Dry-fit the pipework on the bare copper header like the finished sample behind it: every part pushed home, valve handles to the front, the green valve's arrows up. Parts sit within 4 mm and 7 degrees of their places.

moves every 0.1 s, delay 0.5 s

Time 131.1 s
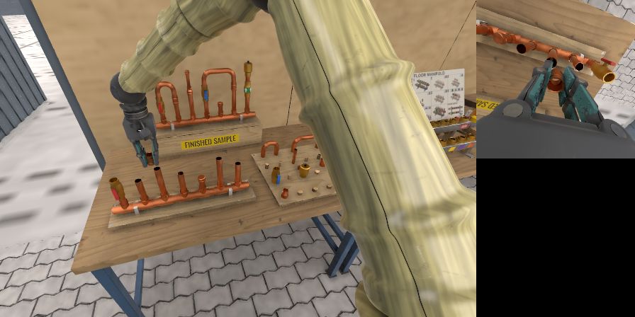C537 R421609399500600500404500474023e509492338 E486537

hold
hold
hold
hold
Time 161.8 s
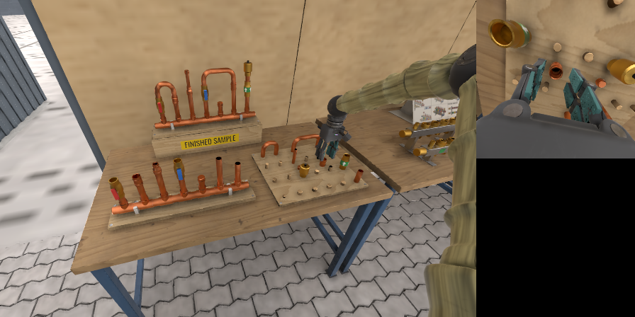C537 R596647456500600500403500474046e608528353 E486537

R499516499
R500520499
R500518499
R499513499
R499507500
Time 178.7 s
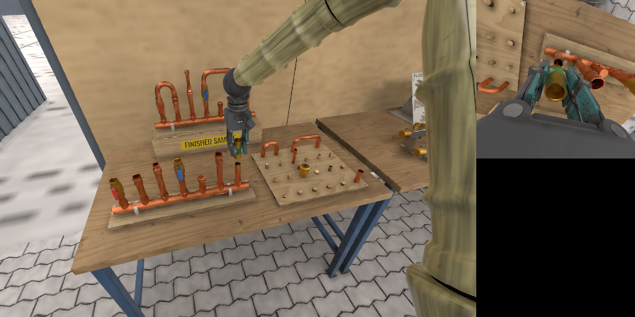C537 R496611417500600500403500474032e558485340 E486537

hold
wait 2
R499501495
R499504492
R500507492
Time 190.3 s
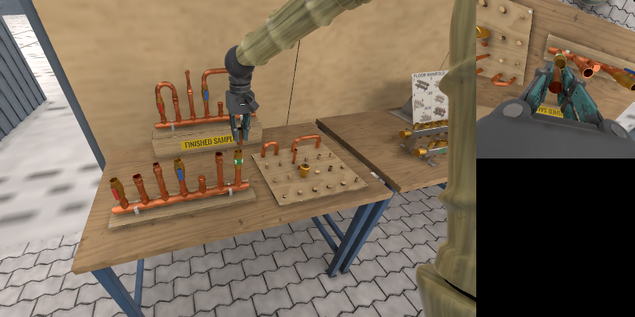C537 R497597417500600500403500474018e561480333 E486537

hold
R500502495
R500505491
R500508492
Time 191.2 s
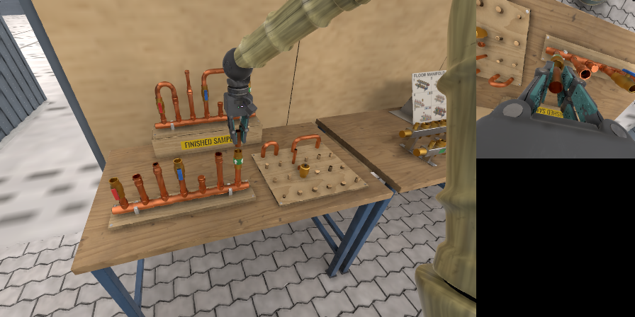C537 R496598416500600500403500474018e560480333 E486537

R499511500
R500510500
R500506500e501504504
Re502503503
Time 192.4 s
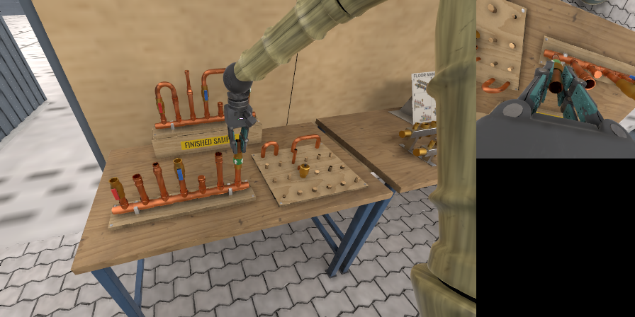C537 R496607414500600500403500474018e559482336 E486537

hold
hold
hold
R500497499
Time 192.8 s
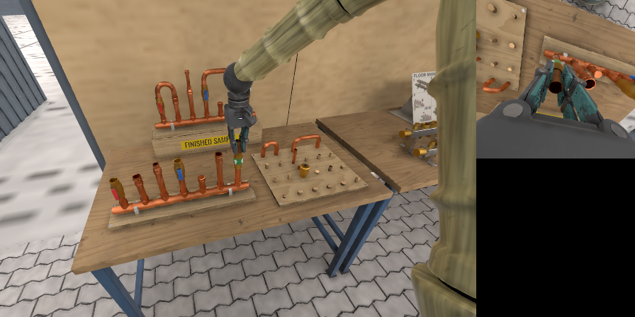C537 R496607414500600500403500474018e559482336 E486537

R500493499
R500486499
R500480499
R502475501
R505473504500500499497
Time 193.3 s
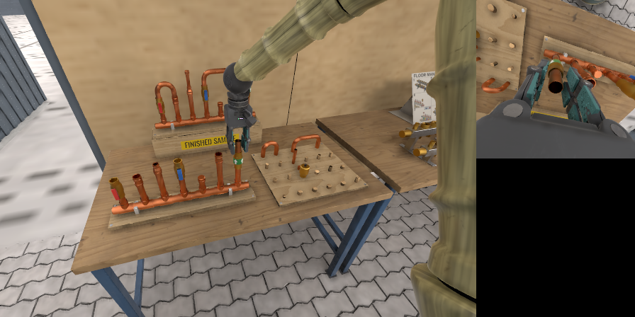C537 R496607415500600500403500474035e559482336 E486537

R514481510
R523493516e517506504
R532507523
R539517527
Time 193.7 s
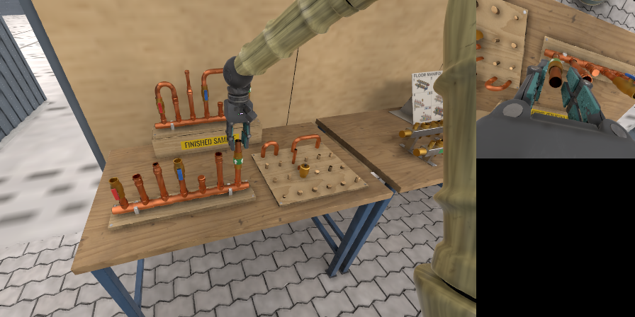C537 R496602414500600500403500474035e560480333 E486537

R539523528
R538526527
R538527527
R538527526e519523517
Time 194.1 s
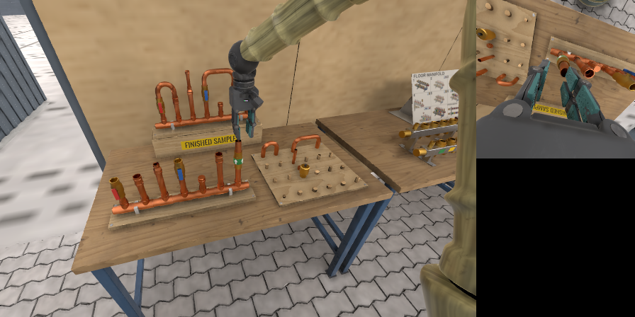C536 R502594418500600500403500474032e565479332 E486537

R538527526
R538527527
R537527527
R536527526
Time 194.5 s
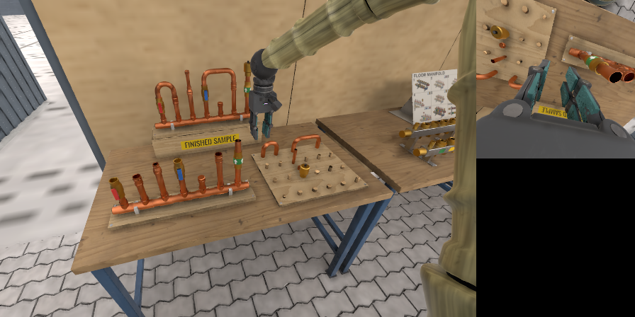C537 R519603430500600500403500474032e572487339 E486537

R537527526
R538527526501500500500e517530515
R535526525
R531526522
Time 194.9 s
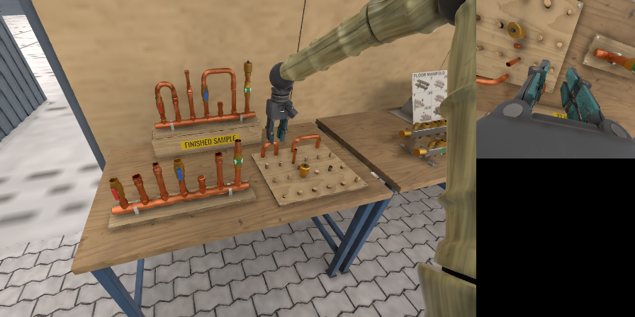C537 R535614441500600499403500474032e579497346 E486537

R522521516
R513516509
R505508504
hold
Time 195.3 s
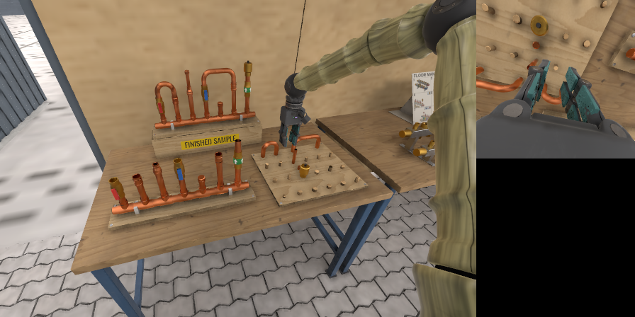C537 R552626453500600500403500474032e586510353 E486537

hold
R500499499500500500500
hold
hold
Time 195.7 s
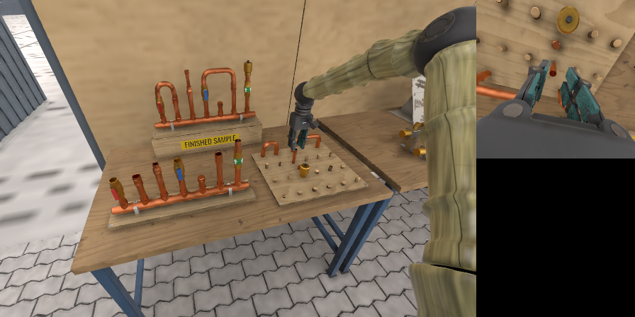C537 R562636460500600500403500474032e588519358 E486537

hold
hold
R498499499
hold
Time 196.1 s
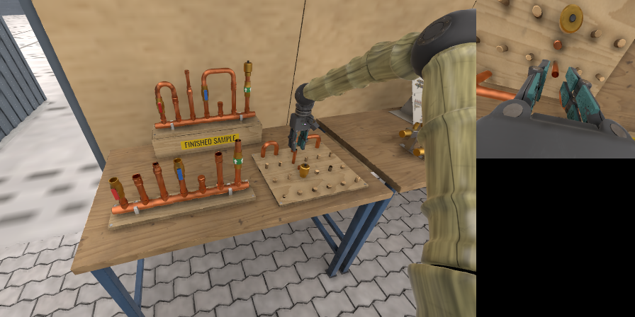C537 R563637460500600500403500474032e589520358 E486537

hold
hold
R499508501
R499517501
R499523501
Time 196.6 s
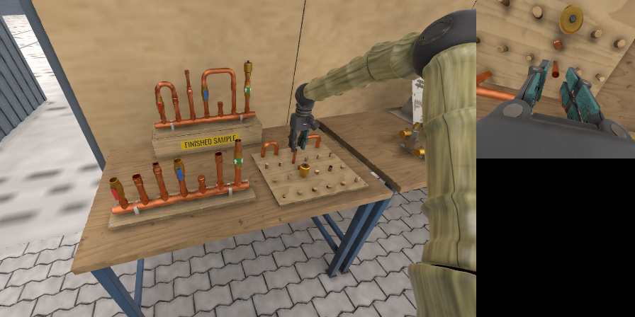C537 R563637460500600500403500474032e589520358 E486537

R500523501
R500518500
R499512499
R499505499
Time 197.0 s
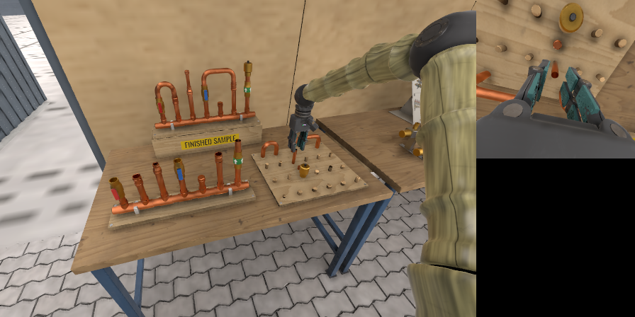C537 R563640460500600500403500474032e588522360 E486537

hold
hold
R499499500500500500468
hold
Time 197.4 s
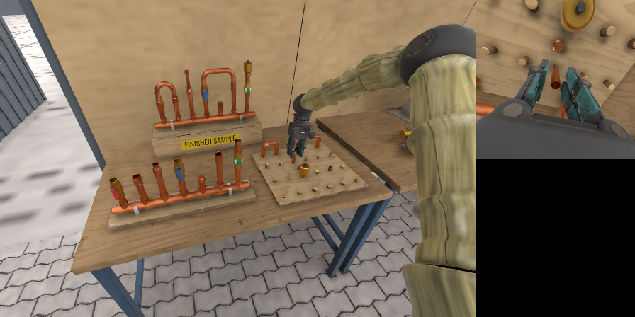C537 R563648461500600500403500474032e587526362 E486537

hold
hold
R500498500
R499492500
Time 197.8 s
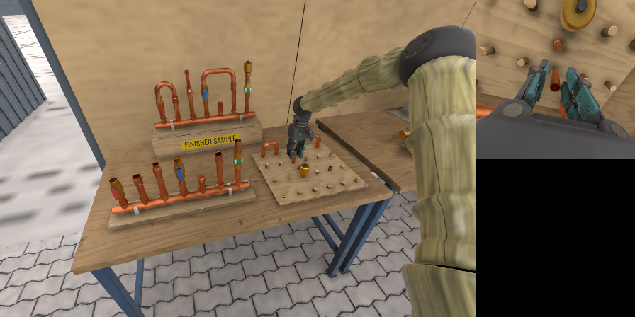C537 R563649460500600500403500474032e587526362 E486537

R499485499e505494496
R499477499
R499471499
R493468496
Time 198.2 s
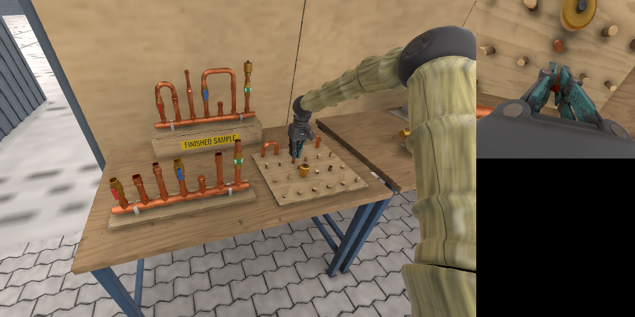C537 R563649460500600500403500474009e587526362 E486537

R485468492
R471472486
R458477481e484477491
R451481478e481477492
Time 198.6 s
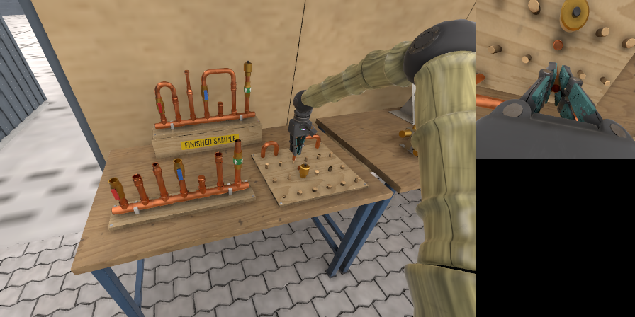C537 R562642460500600500403500474009e588523360 E486537

R450483476e479478492
R450483476e478479492
R450483476
R451483477
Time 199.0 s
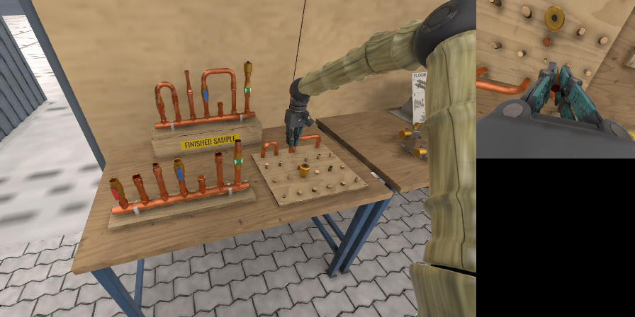C537 R553630456500600500403500474009e586514356 E486537

R451483477
R450483476e476484492
R450483476e476485491
R451483477e474486491
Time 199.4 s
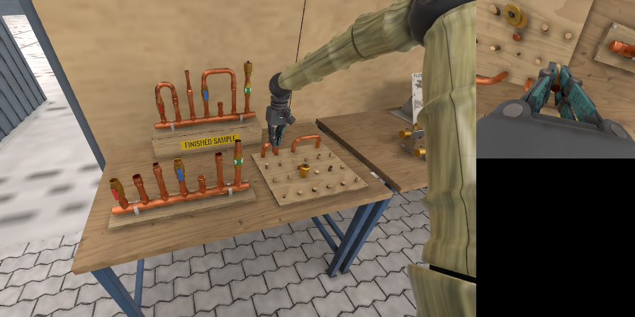C537 R532622447500600500403500474009e577504352 E486537

R451483477e473486491
R451483477e473487491
R450483476e472488490
R451483477e471489490
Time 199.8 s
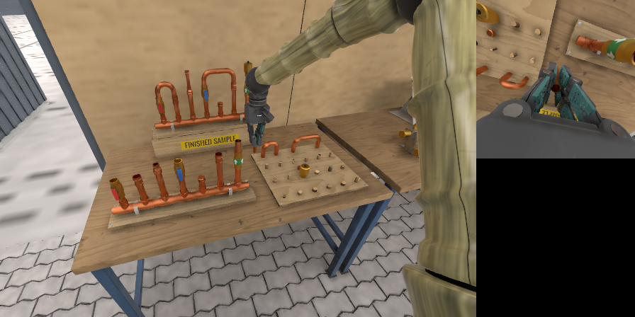C537 R511615437500600500403500474009e566496349 E486537

R450483477e471490490
R451483477e472491490
R451484476e471493489
R451484476e471494489
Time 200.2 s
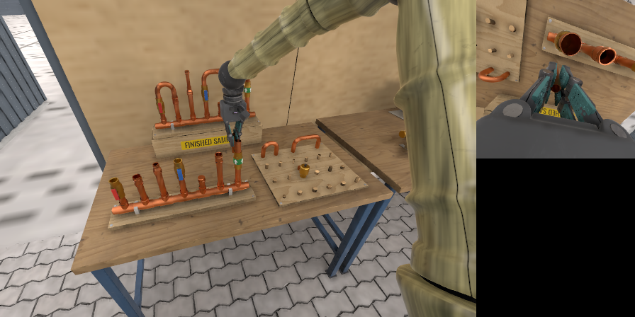C537 R489608427500600500403500474009e554490344 E486537

R451484477e470495489
R450484477e470495490
R451486477e469497490
R452489477e470499490
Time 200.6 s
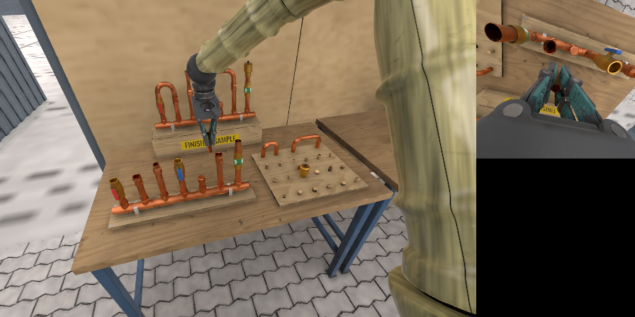C537 R465600416500600500403500474009e537484338 E486537

R456493479e472501492
R467498485e478502495
R479502490e486503498
R491503495
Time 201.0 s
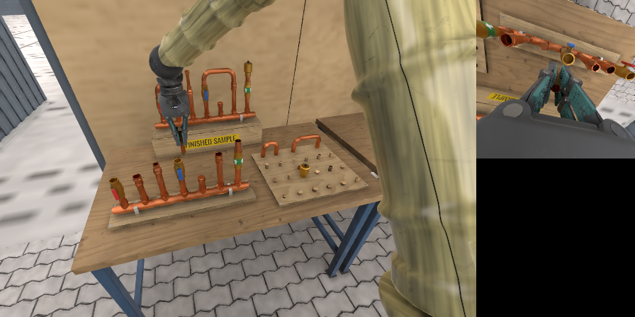C537 R444593406500600500403500474009e524482333 E486537

R498501499
hold
hold
hold
